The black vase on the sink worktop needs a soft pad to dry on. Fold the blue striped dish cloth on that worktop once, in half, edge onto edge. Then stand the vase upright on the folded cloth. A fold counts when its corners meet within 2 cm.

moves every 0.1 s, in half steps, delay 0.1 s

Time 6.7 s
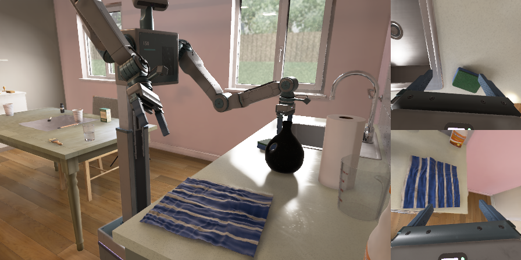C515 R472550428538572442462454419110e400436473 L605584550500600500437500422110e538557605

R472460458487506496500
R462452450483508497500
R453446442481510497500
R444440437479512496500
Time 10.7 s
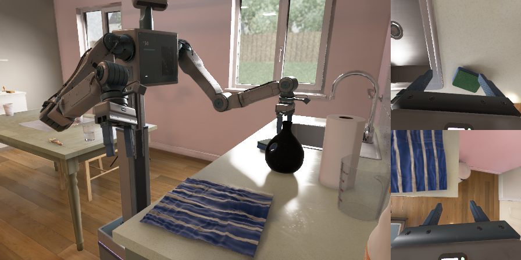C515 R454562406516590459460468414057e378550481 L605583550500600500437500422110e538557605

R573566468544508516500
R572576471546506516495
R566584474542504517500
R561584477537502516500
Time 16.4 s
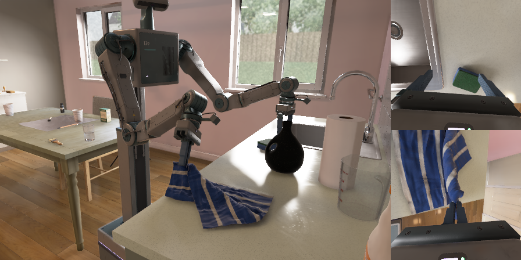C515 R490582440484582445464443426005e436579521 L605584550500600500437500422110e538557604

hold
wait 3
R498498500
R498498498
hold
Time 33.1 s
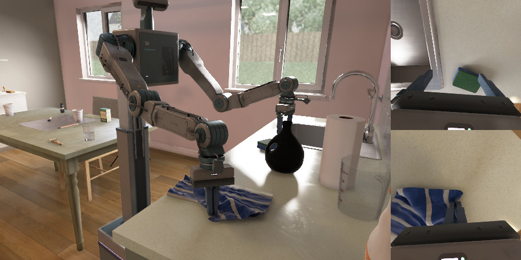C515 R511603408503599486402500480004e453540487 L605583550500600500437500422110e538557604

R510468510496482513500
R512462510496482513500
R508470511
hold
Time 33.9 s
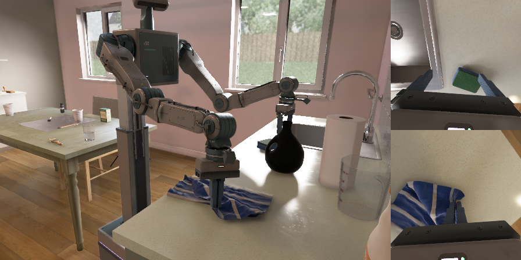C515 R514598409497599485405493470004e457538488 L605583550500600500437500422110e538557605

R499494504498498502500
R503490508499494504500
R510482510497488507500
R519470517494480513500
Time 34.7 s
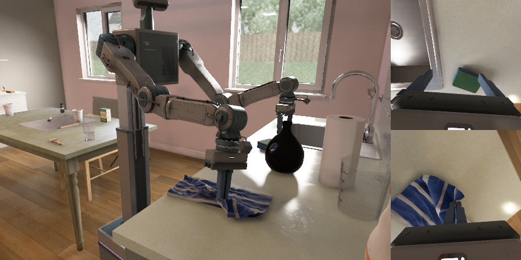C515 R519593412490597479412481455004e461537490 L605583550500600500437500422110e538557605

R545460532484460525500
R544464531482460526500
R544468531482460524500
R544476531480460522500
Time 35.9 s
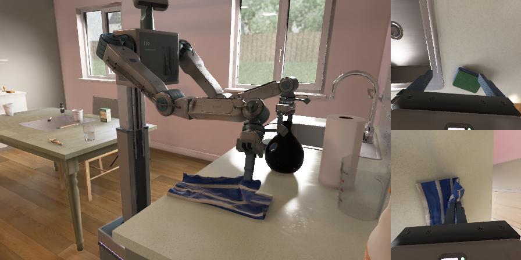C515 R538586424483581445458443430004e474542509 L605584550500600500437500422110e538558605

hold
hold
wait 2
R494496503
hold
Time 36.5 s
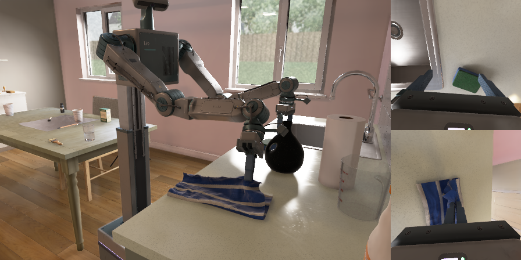C515 R538586424483581444458443430004e474543509 L605584550500600500437500422110e538558605

hold
hold
hold
hold
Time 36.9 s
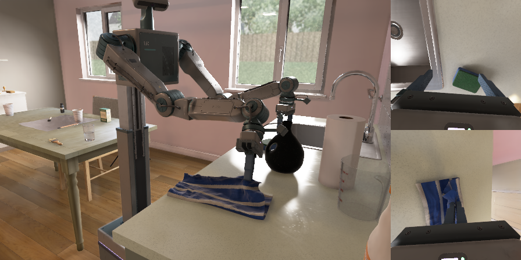C515 R537586424483581444458443430004e474543509 L605584550500600500437500422110e538557605

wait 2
R503500506496494503500
R512506510494490503500
R526516518489482506500
R539524523483474507500
R545532526479470508500
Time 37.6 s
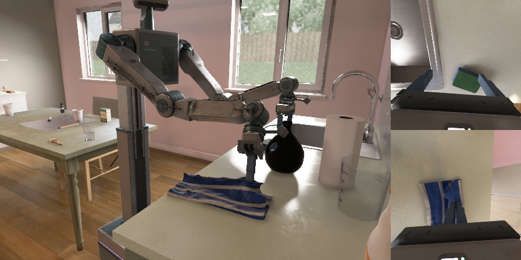C515 R540588425484579440463439429004e474544511 L605583550500600500437500422110e538557605

R547538526479470508500
R537542524483476507500
R526542520489482504500
R515534514
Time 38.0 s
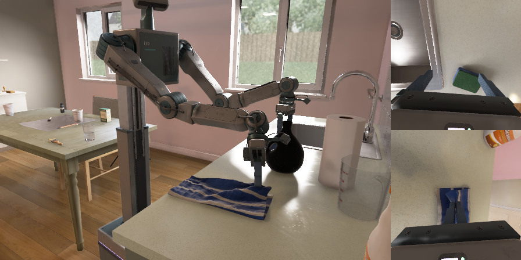C515 R547594429491571431477431432004e476546516 L605584550500600500437500422110e538557605

R508526509
R501514506
hold
hold
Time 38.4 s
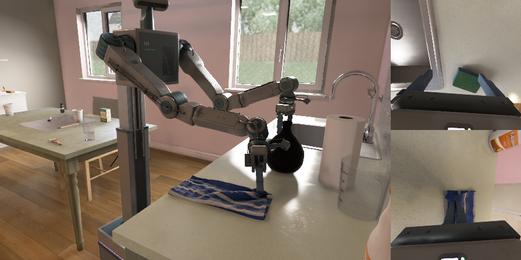C515 R549599430493570429479429432004e477546517 L605584550500600500437500422110e538557605

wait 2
R496494501500500500520
hold
R496492501
R496494503
hold
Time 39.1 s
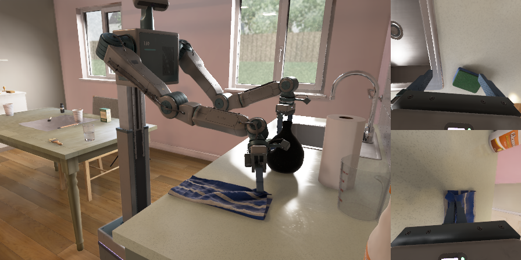C515 R549599430493570429479430432016e477546517 L605584550500600500437500422110e538557605

hold
hold
hold
R501486516
R505474530500500500503
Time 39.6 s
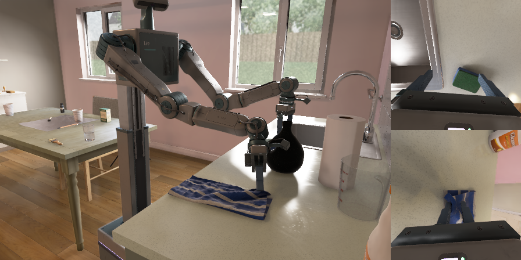C515 R549599430493570429479430432024e477546517 L605584550500600500437500422110e538557605

R508466541
R508462543
R506472533
R504482520
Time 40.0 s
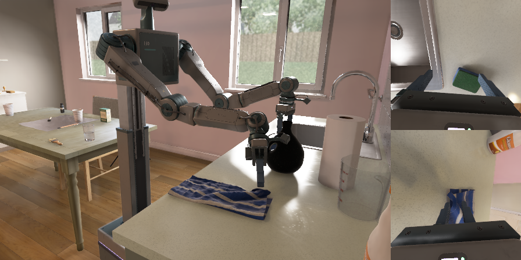C515 R550594436493570429479430432027e477549521 L605583550500600500437500422110e538557605

hold
hold
hold
hold
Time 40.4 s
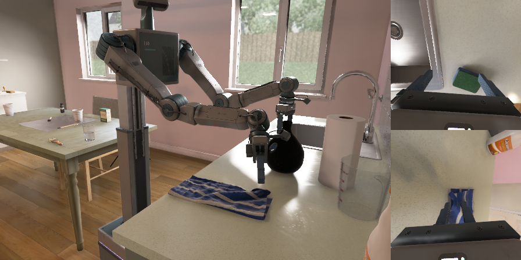C515 R551593437493570429479430432027e477550523 L605584550500600500437500422110e538557604

R496496503
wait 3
R500480510501498496503
R506460519505494493510
R513428536512488486500
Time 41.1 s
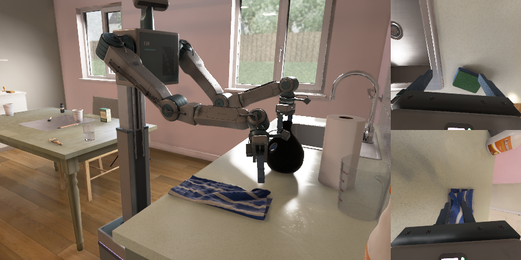C515 R551592437494571429479430432027e477550523 L605584550500600500437500422110e538557605

R519402549517484481518
R526384562522480474500
R529376570525478471517
R530374576529476468500
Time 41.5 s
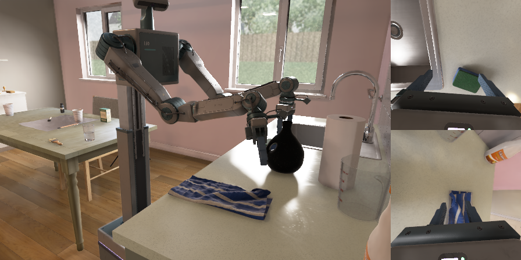C515 R555578445507577436478439424054e475554527 L605583550500600500437500422110e538557605

R532380577530476466508
R533388581530478464500
R536400583530480462507
R536418583532480462500
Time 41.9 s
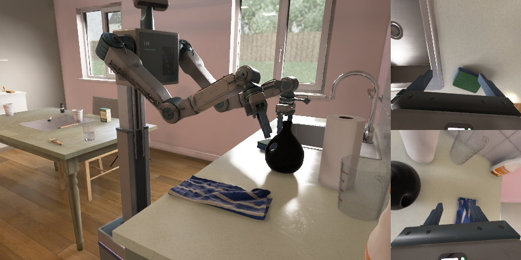C515 R560560457529582451478456413069e476554529 L605584550500600500437500422110e538557605

R536438583532482462505
R536454583532484462500
R536466583532486462500
R534480583532486462500
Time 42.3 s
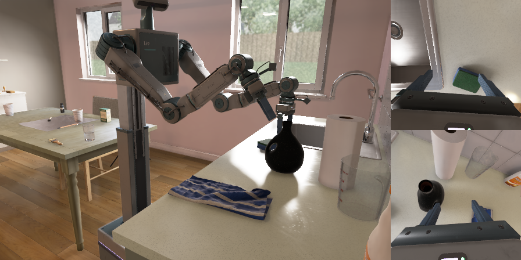C515 R566550470550581469480476405074e477555531 L605583550500600500437500422110e538557605

R533490579532488464500
R527498568527490469500
R520500553522494476500
R512500532
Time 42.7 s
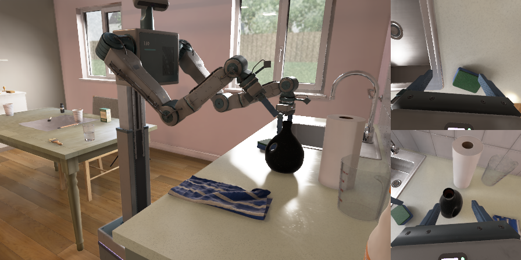C515 R572549483567573486483496401074e474559535 L605583550500600500437500422110e538557605

R505500517507498493500
hold
hold
hold
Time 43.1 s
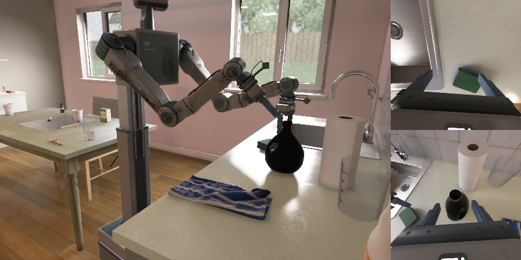C515 R573549485570571489484500401074e474560536 L605584550500600500437500422110e538557605

hold
hold
hold
R498498498
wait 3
R506506499
R518518499500500500497
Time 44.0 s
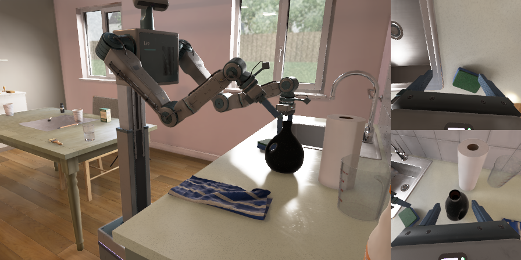C515 R573549485570571489484500401074e474560536 L605584550500600500437500422110e538557605

R536536495
R548548495
R554556494
R552554495500500498488
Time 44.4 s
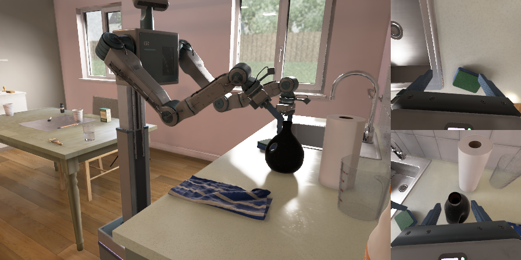C515 R579555484569571489484500401071e475559536 L605583550500600500437500422110e538557605

R542546496
R532532496
hold
R508506499
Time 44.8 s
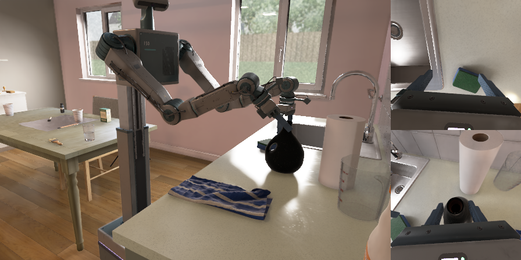C515 R586562483570571489484500401059e476557535 L605584550500600500437500422110e538557604

hold
R498500500500500500480
hold
hold
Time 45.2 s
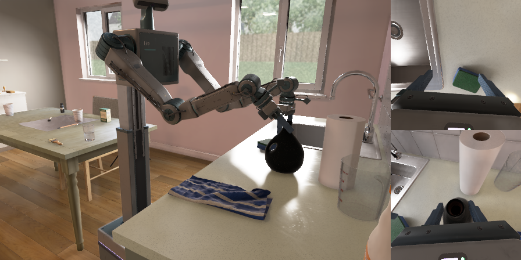C515 R587563483570571489484500401059e476556535 L605584550500600500437500422110e538557604

hold
R498496500500500500461
hold
hold
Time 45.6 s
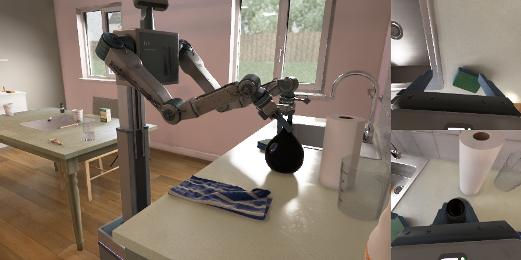C515 R587563483570571489484500401036e476556535 L605584550500600500437500422110e538557605

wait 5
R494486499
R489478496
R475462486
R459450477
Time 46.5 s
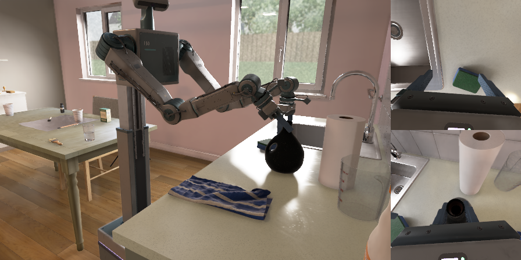C515 R586563483570571489484500401036e476556535 L605584550500600500437500422110e538557605

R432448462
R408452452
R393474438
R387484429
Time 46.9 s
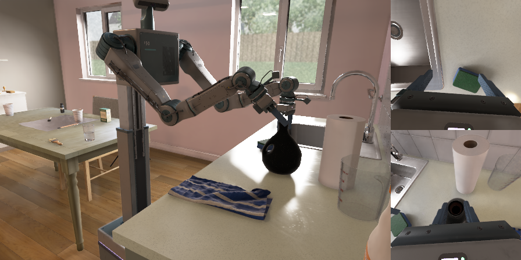C515 R576555477570570488484500401038e471559529 L605583551500600500437500422110e538558605

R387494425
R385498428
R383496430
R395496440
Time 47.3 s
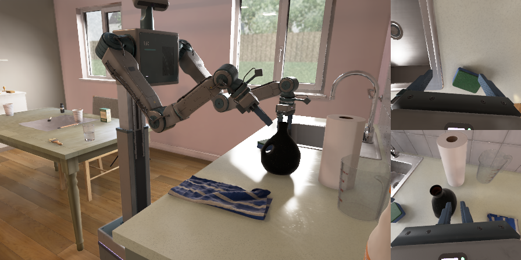C515 R561554466570571489484500401010e462563521 L605584550500600500437500422110e538557604

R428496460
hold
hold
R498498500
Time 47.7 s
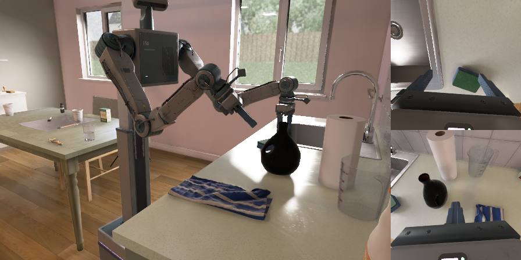C515 R548554458570570489484500401000e452566512 L605583550500600500437500422110e538557605

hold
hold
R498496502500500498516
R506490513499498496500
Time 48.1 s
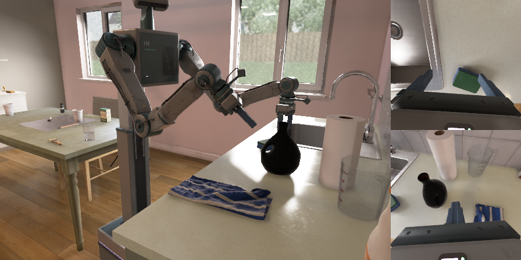C515 R548554458570571489484500401000e451566512 L605584550500600500437500422110e538557604

R520482529498494490540
R542472553499488482540
R561468576497482474540
R573476590498478468540
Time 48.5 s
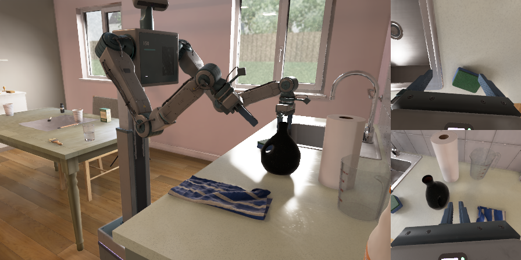C515 R550552461573568490487500401023e453567514 L605583550500600500437500422110e538557604

R576490594498478468533
R563502578499482472500
R545506557498486480500
R525504534499492486500
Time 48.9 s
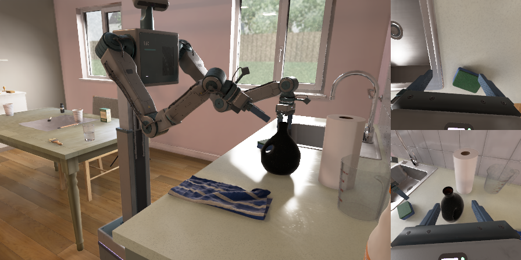C515 R562550475584555499498500400075e457569524 L605584550500600500437500422110e538557604

hold
hold
hold
hold
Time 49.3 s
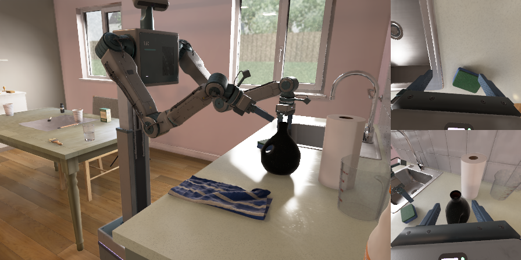C515 R565551479587550501501500400075e457570527 L605584550500600500437500422110e538557604

hold
hold
R498498502
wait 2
R511506502
R523516502500500500497
R543530502
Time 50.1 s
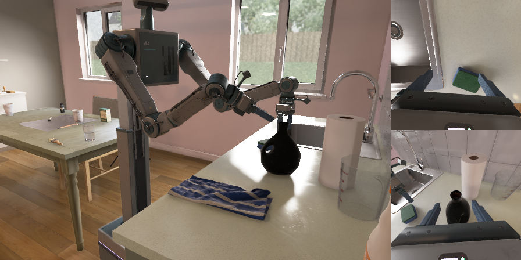C515 R566552479587550501502500400075e457570527 L605583550500600500437500422110e538557604

R557540502
R565546502
R565546502500500500488
R555536502
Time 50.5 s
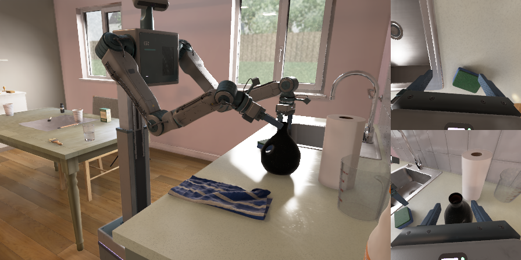C515 R577559479587550502502500400060e462567529 L605584550500600500437500422110e538557604

R541524503
R523514502
hold
hold
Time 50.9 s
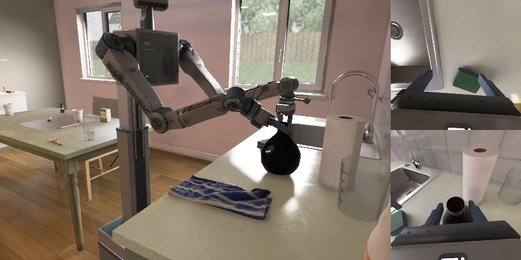C515 R582563480587550502502500400060e465565529 L605584550500600500437500422110e538557604

R498498502500500500480
hold
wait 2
R498496500
hold
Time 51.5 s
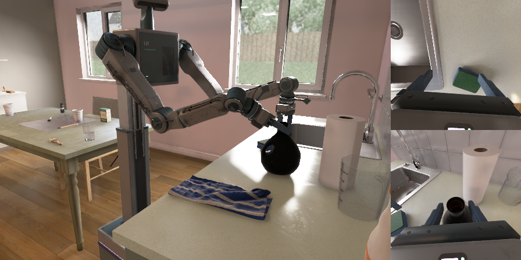C515 R582563480587550502502500400049e465565529 L605584550500600500437500422110e538557605

R498496500500500500460
hold
hold
hold
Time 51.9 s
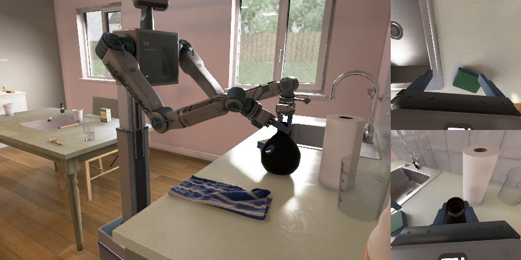C515 R582563480587550502502501400035e465565529 L605584550500600500437500422110e538557605

R496490501
R489482498
R478468490
R462454481
R441446466
R416450454
